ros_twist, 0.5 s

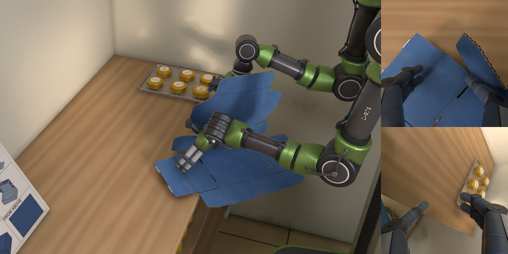R 493 -230 125, 51 -33 -79, 45 -68 58, 60, tips 0 -39 145, 12 38 146, -12 38 147. L 548 10 40, 51 -7 -86, -23 -97 -6, 80, tips 0 49 146, 12 -48 147, -12 -48 146. Base. Camera 355 1285 1094, 12 -80 -59, -98 -17 4

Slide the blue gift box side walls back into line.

right_twist: {linear: {x: 0.084, y: 0.049, z: 0.000}, angular: {x: 0.00, y: -0.02, z: 0.14}}
right_gripper: {position: 0.060}
right_thumb: {thumb_x: 0.000, thumb_y: 0.000, thumb_z: 0.000}
right_index: {index_x: 0.000, index_y: 0.000, index_z: 0.000}
right_middle: {middle_x: 0.000, middle_y: 0.000, middle_z: 0.000}
left_twist: {linear: {x: 0.050, y: 0.056, z: 0.000}, angular: {x: 0.00, y: 0.00, z: 0.15}}
left_gripper: {position: 0.081}
left_thumb: {thumb_x: 0.000, thumb_y: 0.000, thumb_z: -0.002}
left_index: {index_x: 0.000, index_y: 0.000, index_z: 0.000}
left_middle: {middle_x: 0.000, middle_y: 0.000, middle_z: 0.000}
cmd_vel: {linear: {x: -0.053, y: 0.026}, angular: {z: -0.142}}
